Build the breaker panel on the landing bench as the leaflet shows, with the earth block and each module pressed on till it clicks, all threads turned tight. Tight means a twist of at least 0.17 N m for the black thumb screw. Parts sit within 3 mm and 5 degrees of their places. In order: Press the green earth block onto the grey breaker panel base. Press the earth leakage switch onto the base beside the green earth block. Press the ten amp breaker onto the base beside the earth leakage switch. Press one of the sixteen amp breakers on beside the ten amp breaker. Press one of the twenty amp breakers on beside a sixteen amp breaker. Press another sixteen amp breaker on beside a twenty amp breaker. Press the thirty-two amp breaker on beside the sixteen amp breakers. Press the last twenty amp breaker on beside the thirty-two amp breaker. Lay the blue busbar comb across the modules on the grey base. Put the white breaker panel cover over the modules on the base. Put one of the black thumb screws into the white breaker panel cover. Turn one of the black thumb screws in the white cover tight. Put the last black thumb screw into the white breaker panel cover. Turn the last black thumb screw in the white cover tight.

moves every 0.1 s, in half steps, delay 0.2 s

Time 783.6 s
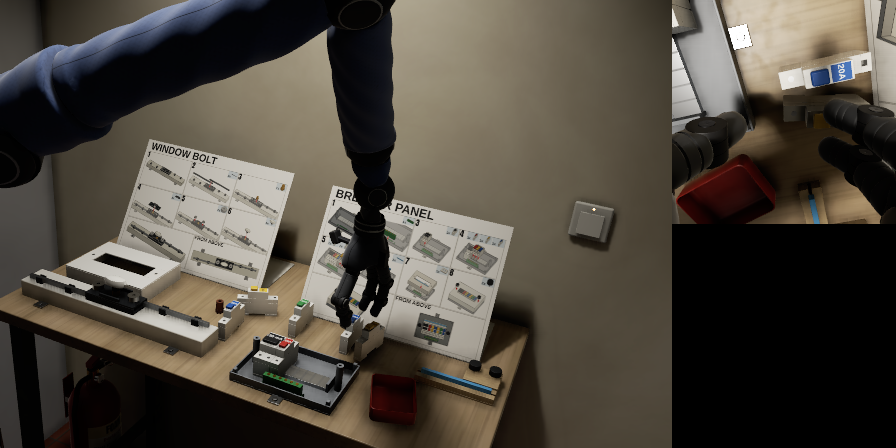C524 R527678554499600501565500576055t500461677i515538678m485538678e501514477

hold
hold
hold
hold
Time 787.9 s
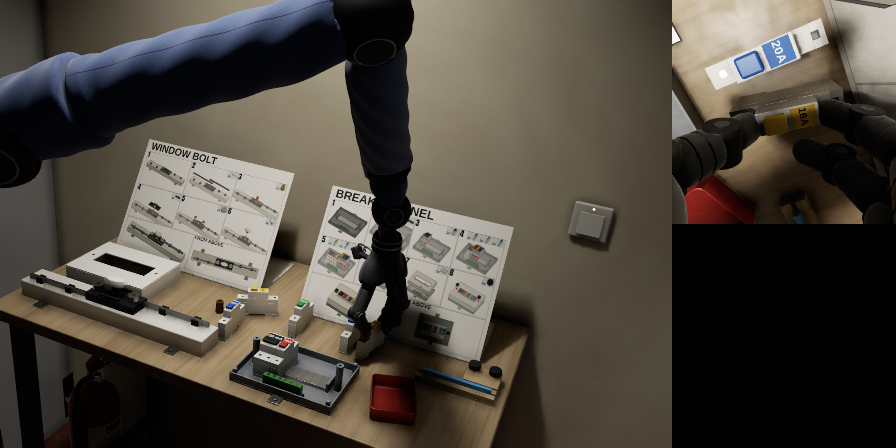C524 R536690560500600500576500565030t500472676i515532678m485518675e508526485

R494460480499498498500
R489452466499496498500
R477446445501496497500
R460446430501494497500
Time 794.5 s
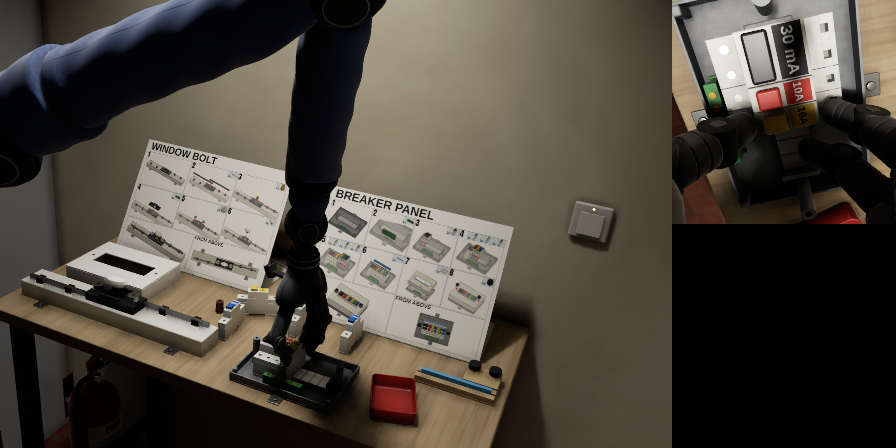C524 R496689533501600503563497578041t500467677i515538679m485524676e498513466

Rt500499500i500498500m500504501
Rt500503500
hold
Rm500501500
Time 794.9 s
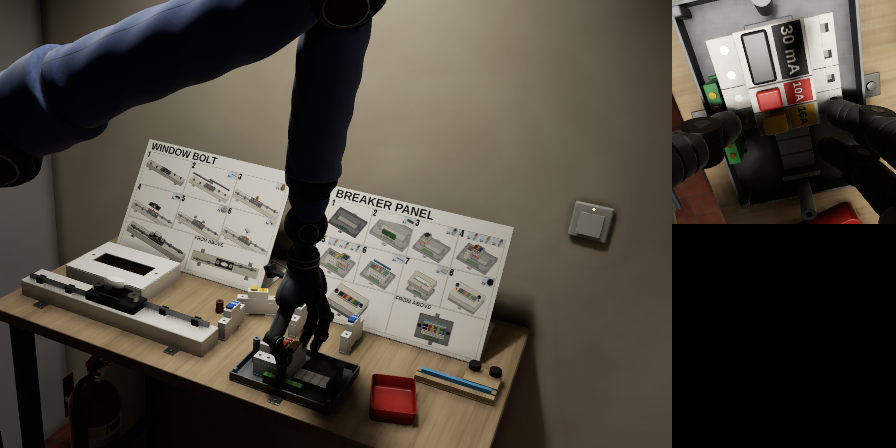C524 R496689533501600503563497578058t500457677i515539678m485537678e498513466

hold
hold
R497492499
R498484501
R501470502
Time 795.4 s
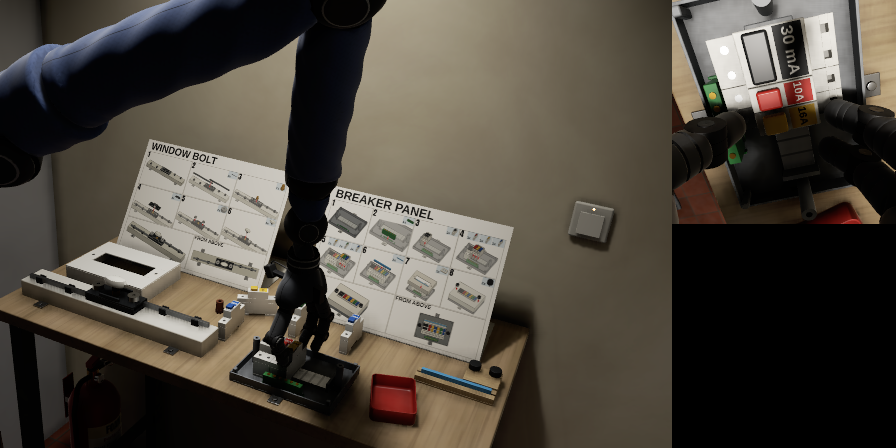C524 R496689533501600503563497578056t500460677i515538678m485538678e498513466

R510460508
R532454526
R554458548498498501500
R570474568
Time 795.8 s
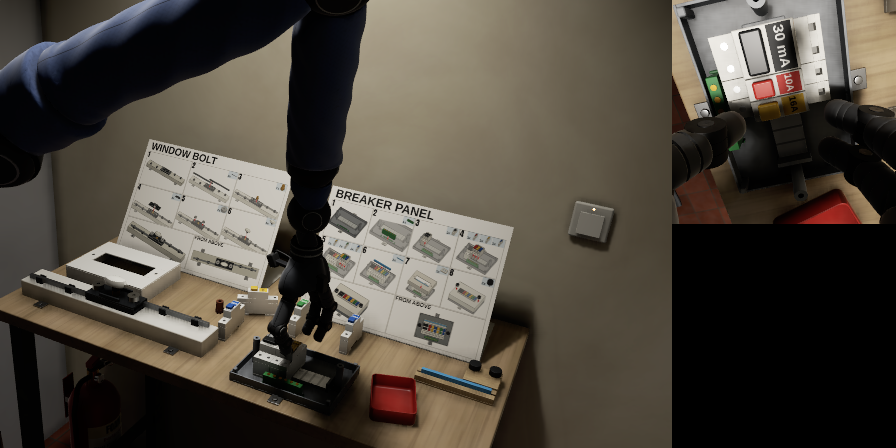C524 R498682534501600503563497578055t500460677i515538678m485538678e495509464

R579492584497498499500
R572502582497500499500
R556506568
R536504546
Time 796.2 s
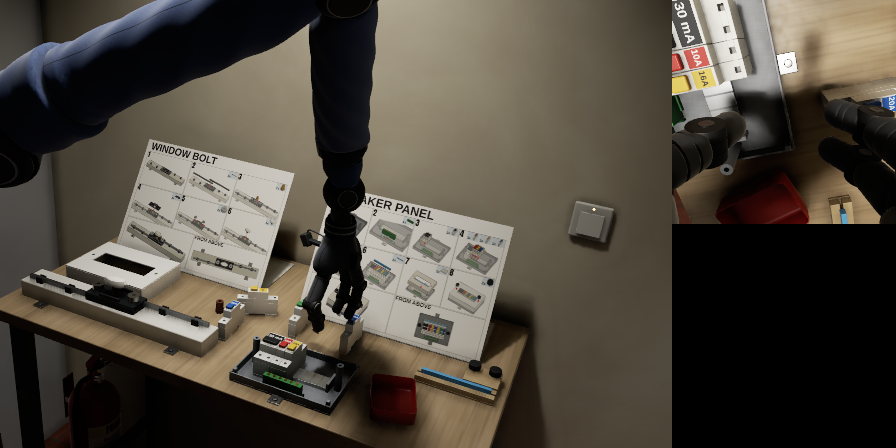C524 R514678550500600502562499579055t500460677i515538678m485538678e498511472

R518502524
R508498509
hold
hold
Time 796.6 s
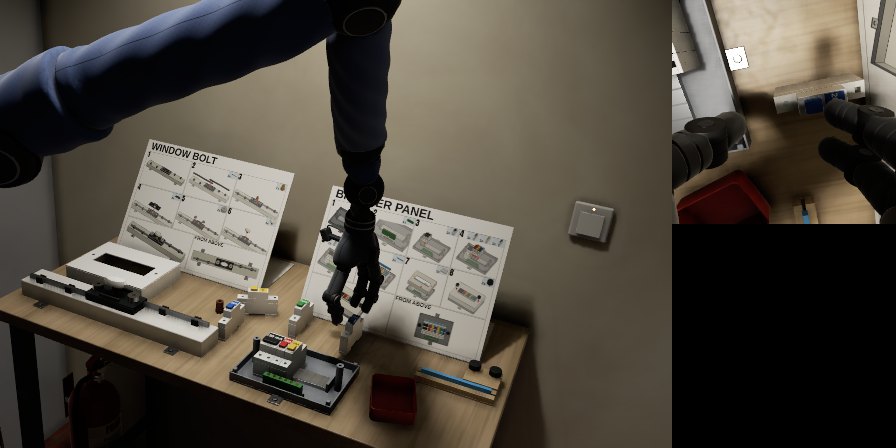C524 R522680558500600501562499578055t500460677i515538678m485538678e502516479

hold
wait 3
R498498497
hold
hold
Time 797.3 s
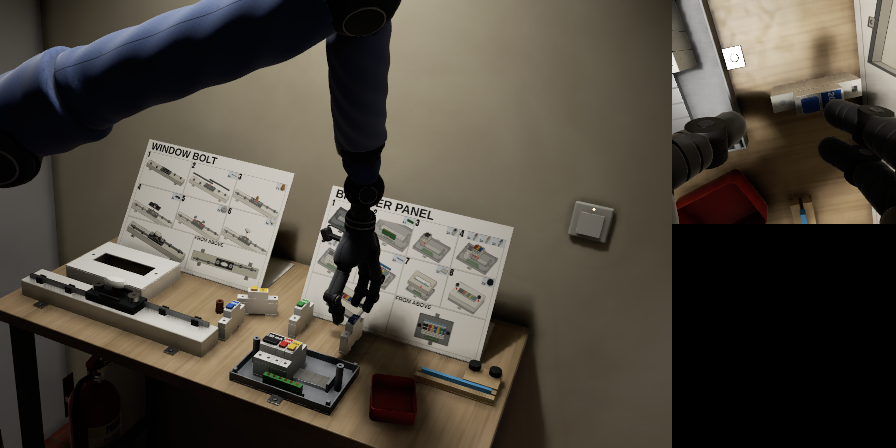C524 R522679559501600501562499578055t500460677i515538678m485538678e502516479

hold
R502496503500498500500
R506496508
R512502518
R517512525498498501500
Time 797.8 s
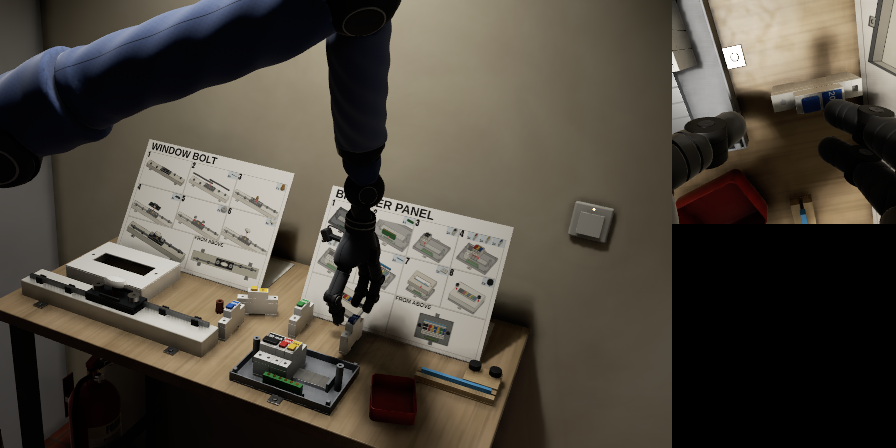C524 R522679559500600501562499579055t500460677i515538678m485538678e503516479

R516528528
R514540524497498499500
R506540515
R501528504
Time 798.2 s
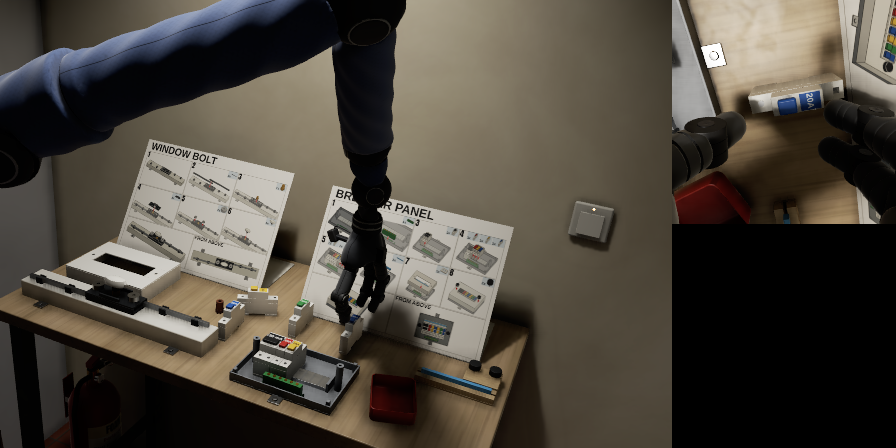C524 R526683563500600500561500579055t500460677i515538678m485538678e505521484

R499514498
R498506497
hold
hold
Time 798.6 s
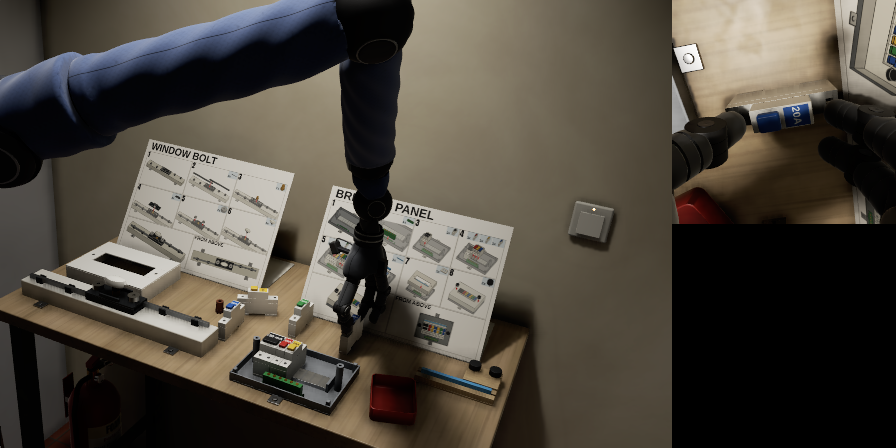C524 R527690566500600499560501580055t500460677i515538678m485538678e508527489

hold
Rt500508500i500491500m500491500
Rt500512500i500488500m500488500
Rt500512500i500488500m500488500
Rt500501499i500499499m500499499
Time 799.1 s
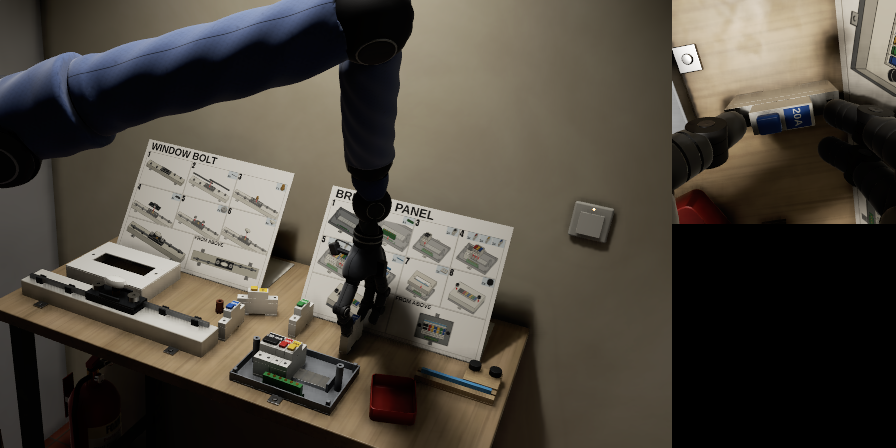C524 R527690566500600500560500580052t500462677i515537678m485536678e508527489

Rt500505498i500497498m500499499
Rt500510496i500492497m500496498
Rt500511497m500494498
Rt500513497i500488497m500492498
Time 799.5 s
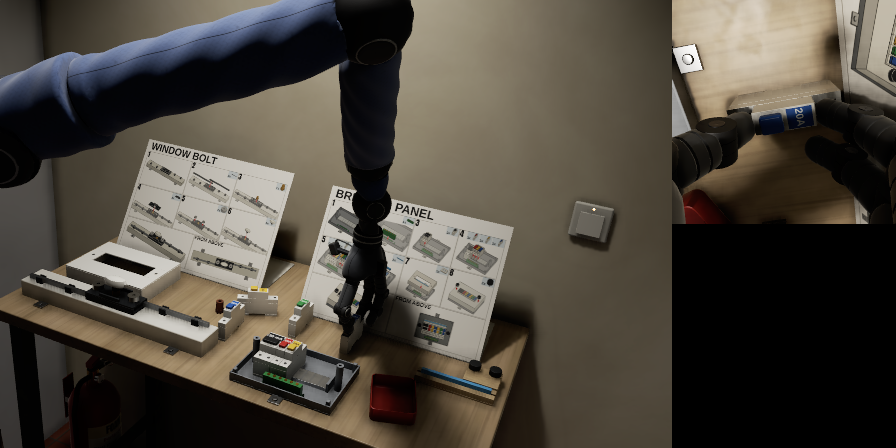C524 R527690566500600499560500580039t500468676i515531678m485528678e508527489

Ri500487497
Ri500486497
Ri500484497m500497500
R497496499t500512497
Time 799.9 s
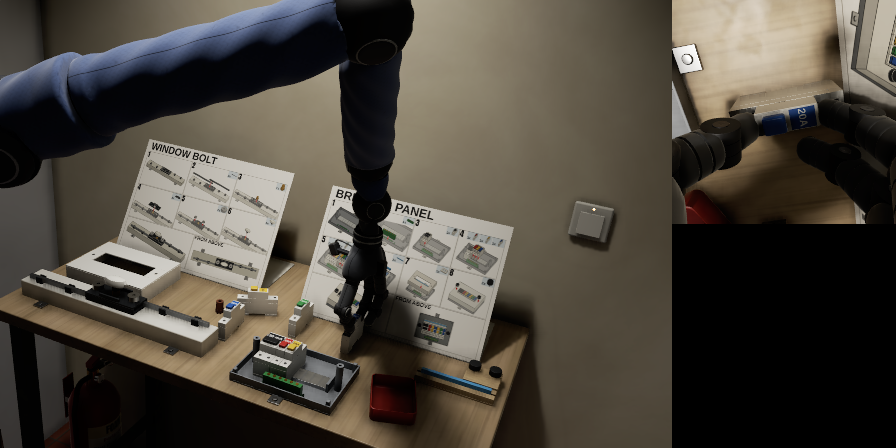C524 R527690566500600500560500580032t500472676i515532678m485519675e508527489

R497492499
R498486497
R498478494
R497468488
R494460477
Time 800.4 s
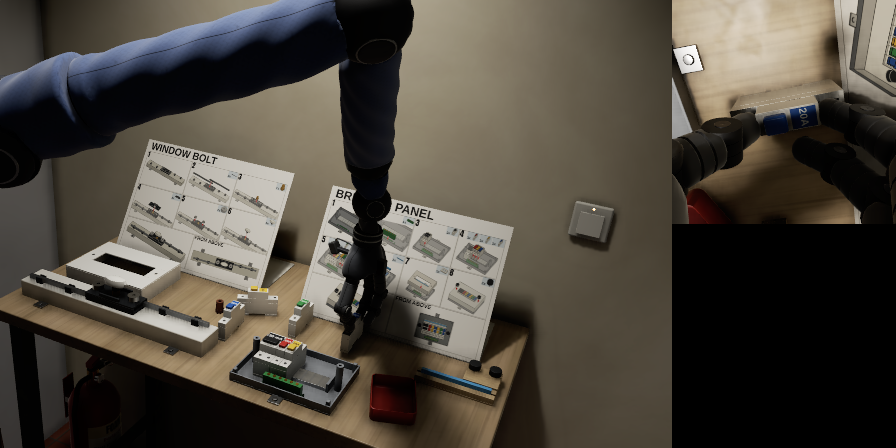C524 R527689566500600500560500580030t500472676i515533679m485517675e508526488

R491454458502502499500
R486450437501504497500
R482458416
R475480399501502497500
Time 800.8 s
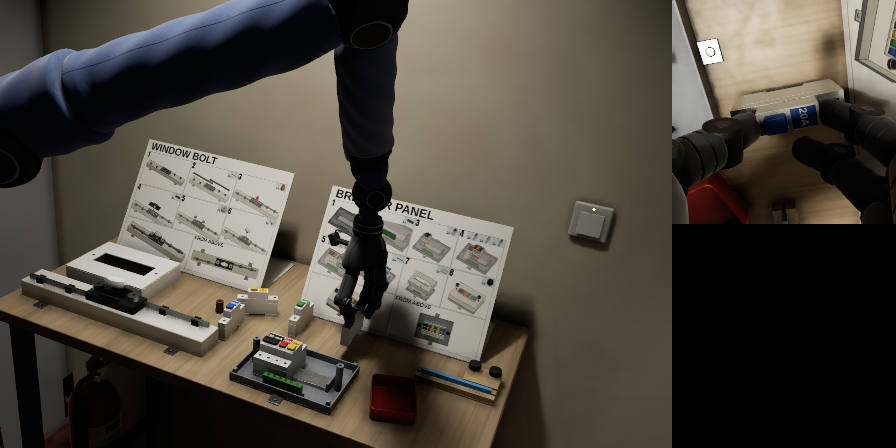C524 R526682561501600500561500579030t500472676i515533679m485517675e504519483

R464494404501502497500
R453498430500502500500i500482495
R437500453499500503500
R423504461499498506500
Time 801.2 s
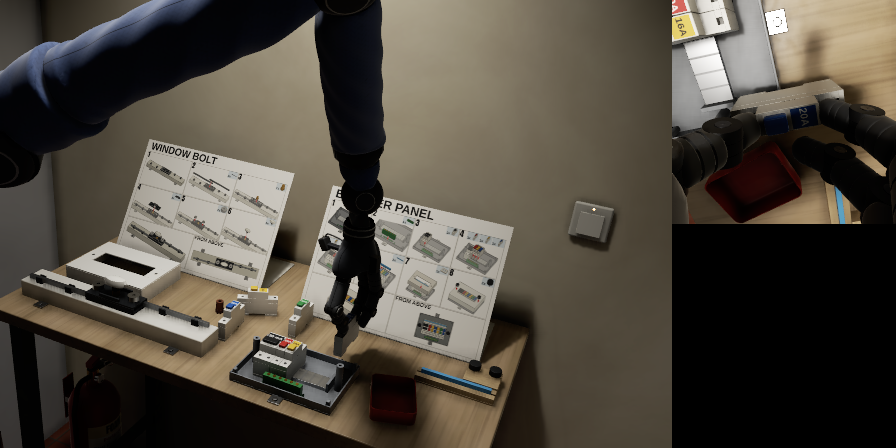C524 R521677542503600500562498578030t500472676i515533679m485517675e496509470

R424510467
R443518476499498503500
R466522489499498503500
R484526494
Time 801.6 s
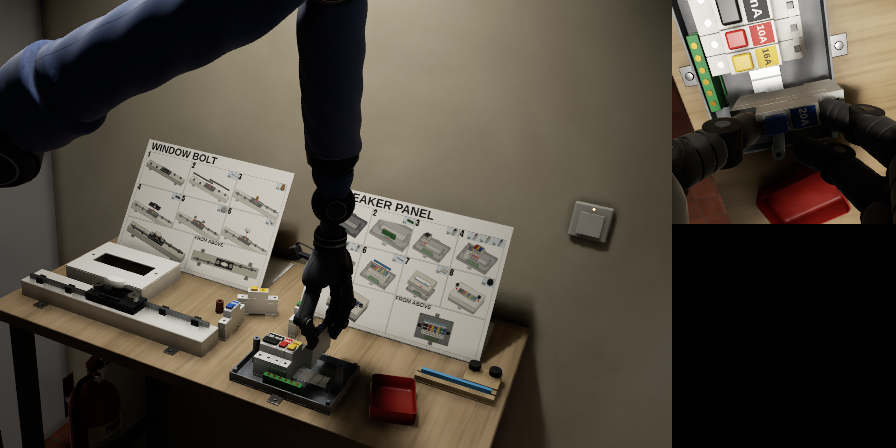C524 R506679532501600500562499579030t500472676i515532679m485517675e493506464

R496520498
R497512499
hold
R497498499
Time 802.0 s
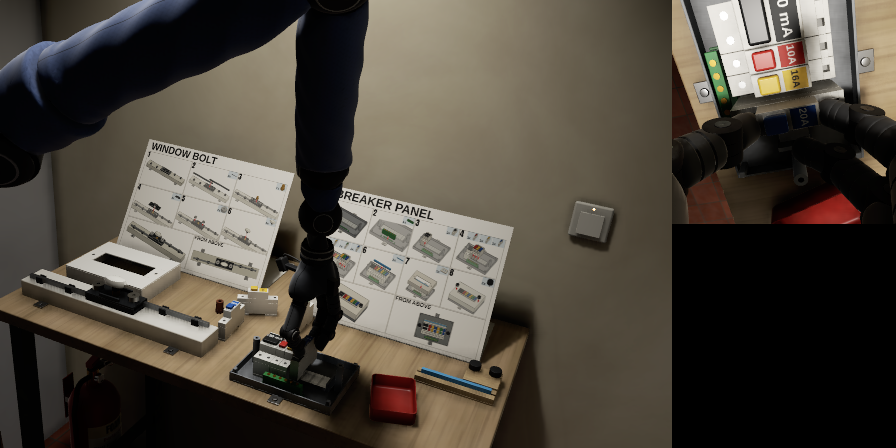C524 R502684531500600500561500579030t500472676i515532679m485517675e495509466

hold
hold
hold
hold
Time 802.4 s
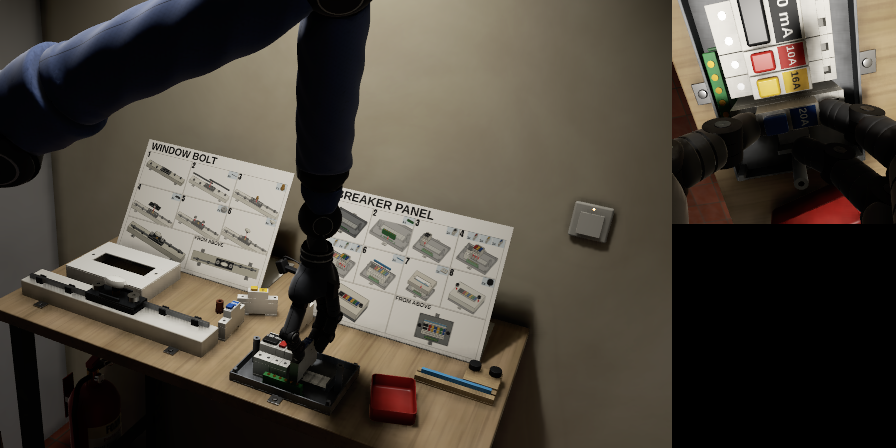C524 R502685531500600500561500579030t500472676i515532679m485517675e496509466

R497498502
hold
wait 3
R494500499503500501500
R492502498
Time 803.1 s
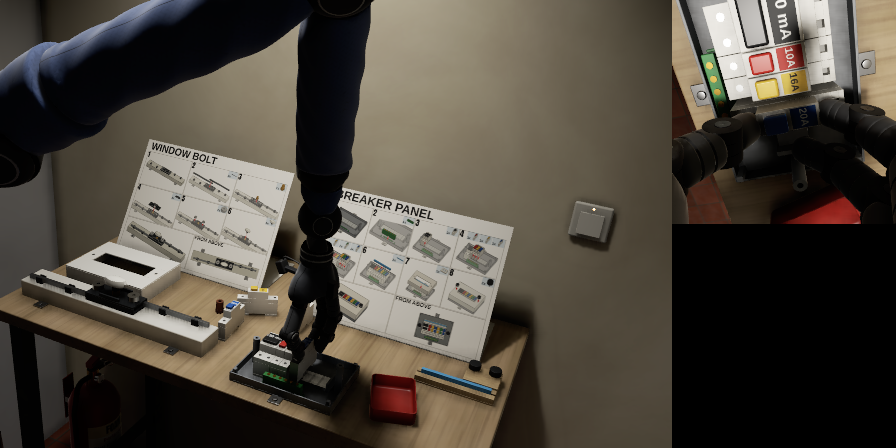C524 R502685531500600500561500579030t500472676i515532679m485517675e496510466

R493504497
R494504499502500499500
R496504501
R497504499
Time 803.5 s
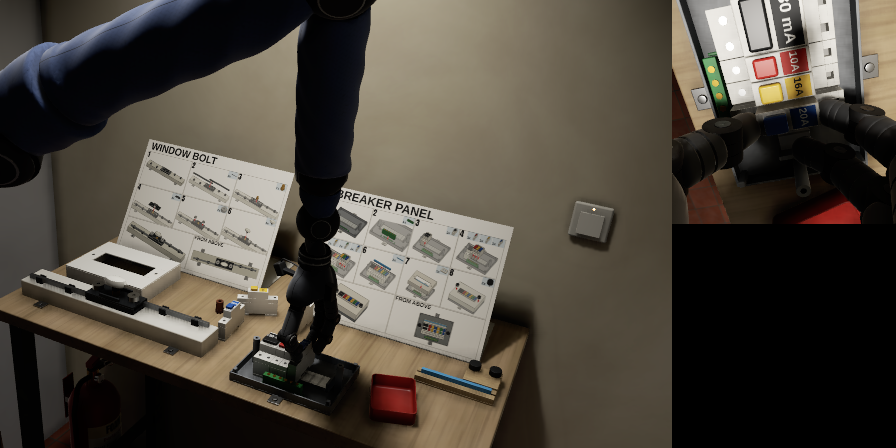C524 R501686531500600501561499579030t500472676i515532679m485517675e496510466

R500504500
R498504501
R497504499
R497504499
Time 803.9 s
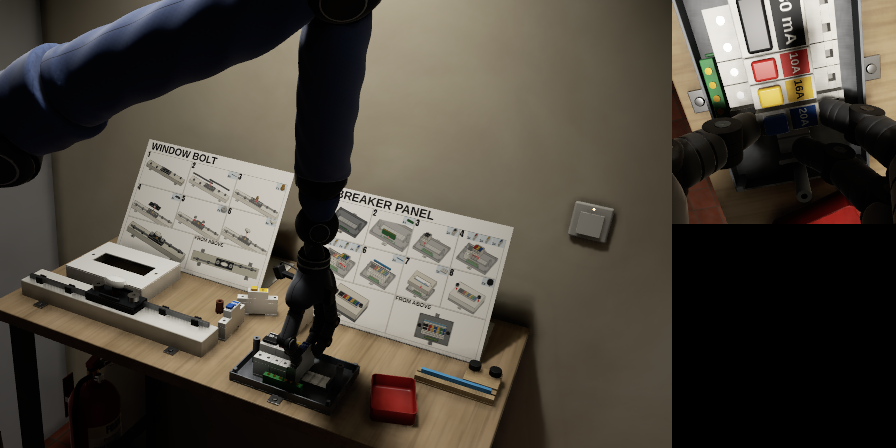C524 R501688531500600502561499579030t500472676i515532679m485517675e497511466

hold
R497496499
hold
hold
hold
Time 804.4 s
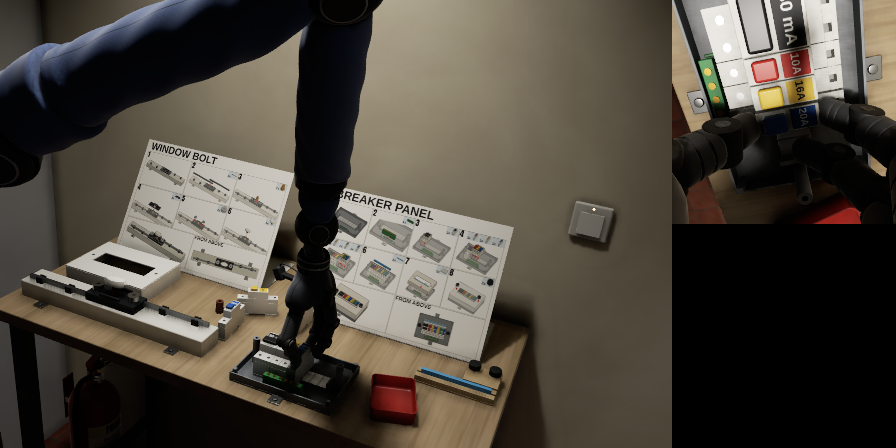C524 R501689531500600502561498579030t500472676i515532679m485517675e497512466

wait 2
R498502501
R498508501
R497512499
R496516501t500510497i500484496
R497518502t500512496i500485497
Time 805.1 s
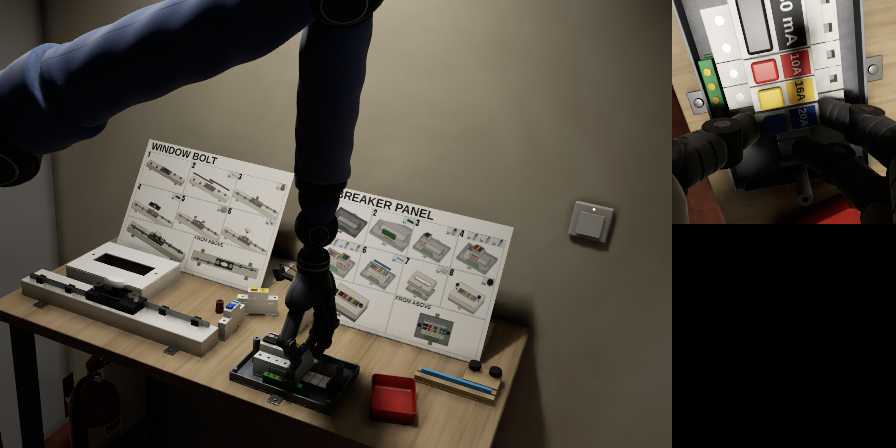C524 R501689531500600502561498579030t500472676i515532678m485517675e498512467

R498518501
hold
R498516501
R498510501
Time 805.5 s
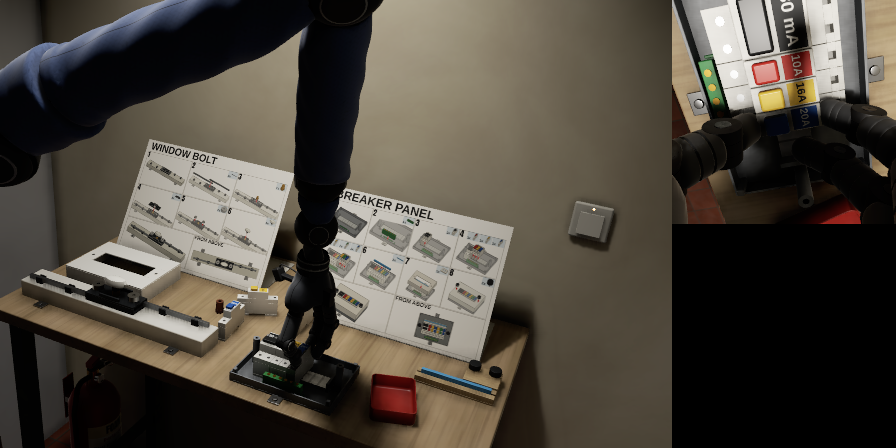C524 R500689531500600502561499579030t500473675i515533678m485517675e498513467

R498502501
R498498501
R498494501
hold
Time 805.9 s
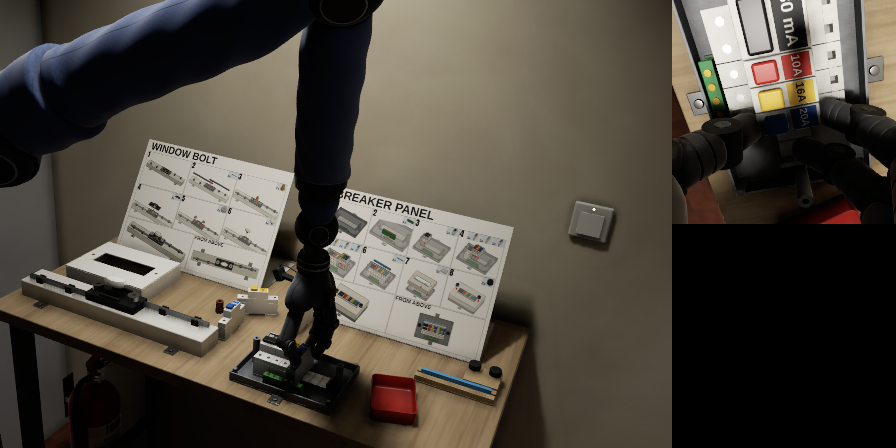C524 R500689531500600502561499579030t500473676i515533678m485517675e498512467

hold
R497496499t500510497i500488497m500499500
Rt500503499i500496499
Rt500499500i500501500m500501500
Rt500498500i500502500m500503500
Rt500497500i500503500m500505500
Rt500496500i500504500m500505500
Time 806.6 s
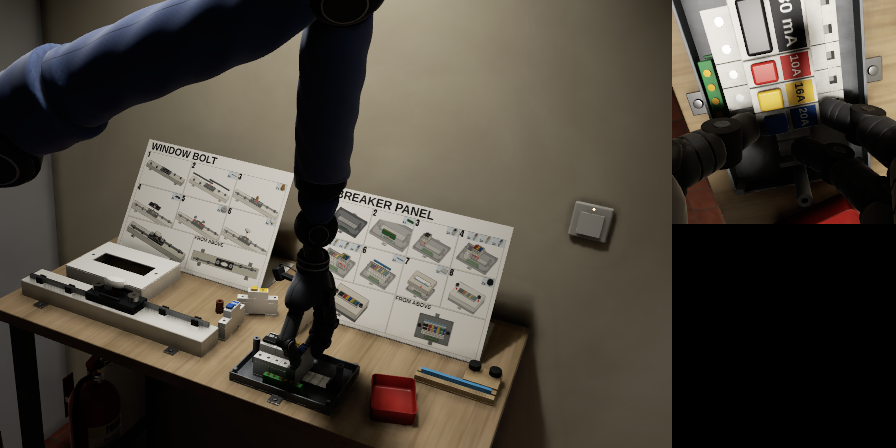C524 R500689531500600502561498579031t500471676i515534679m485517675e497512467

Rt500491500i500507499m500516501
Ri500503499m500516502
Ri500500499m500513502
hold
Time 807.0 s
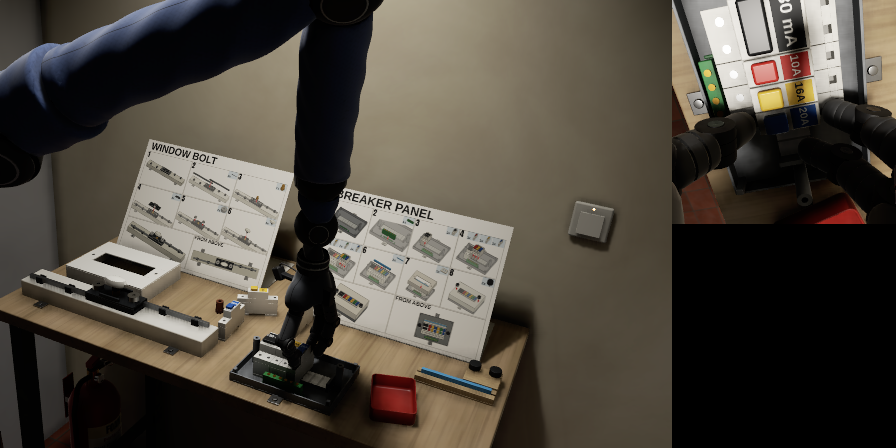C524 R500689531500600502561498579043t500466676i515538679m485524676e497512466

Rm500503501
hold
hold
R497492499
R497484499
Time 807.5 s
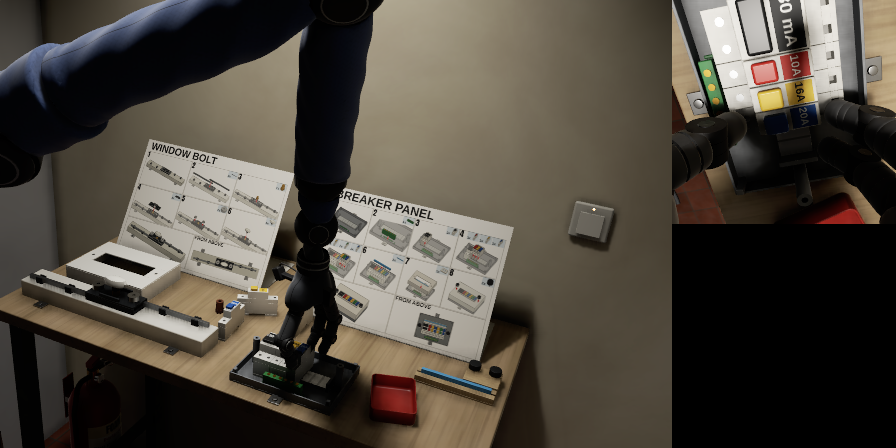C524 R500689531500600502561498579055t500461676i515539678m485537678e497512466

R497470502500498500500
R494458506500492500500
R485448527500468500500
R473444550498444501500
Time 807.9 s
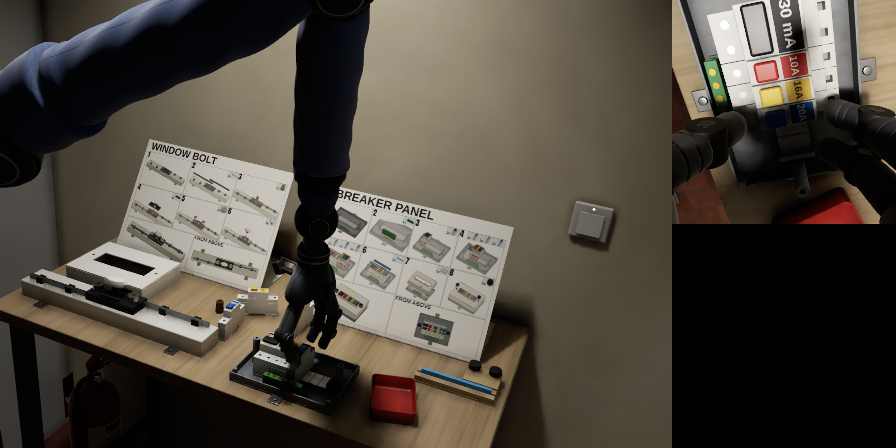C524 R500683532500600502559498581055t500461676i515539678m485538678e495508465

R464462572497426499500
R459484586499418498500
R458500591500416500500
R458502591500416500500
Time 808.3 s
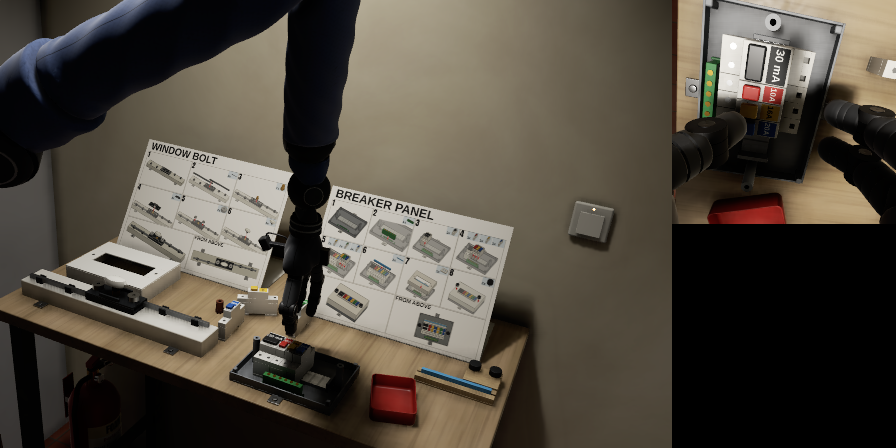C524 R493675546499600501512499599055t500461676i515539678m485538678e495505473

R457502590502416499500
R456500588502414499500
R456500585501416497500
R460502583501420497500
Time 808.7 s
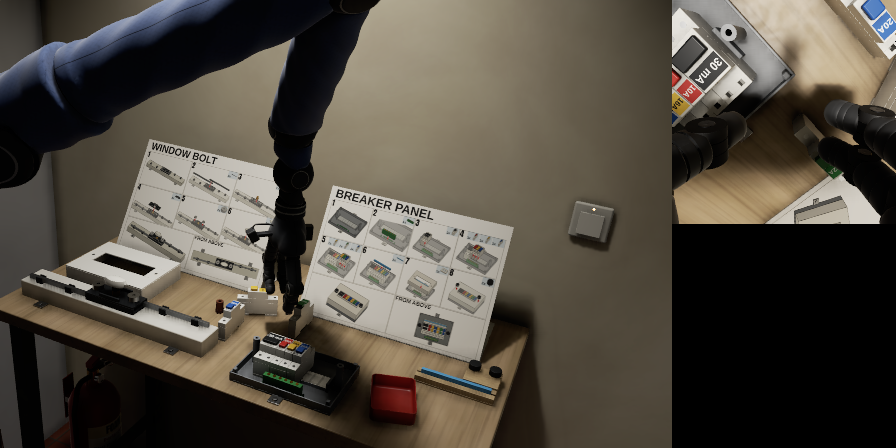C524 R486676563499600500457499590055t500461676i515539678m485538678e500510485

R464504572502432499500
R470506559503444501500
R478504539502460499500
R487500523502476499500
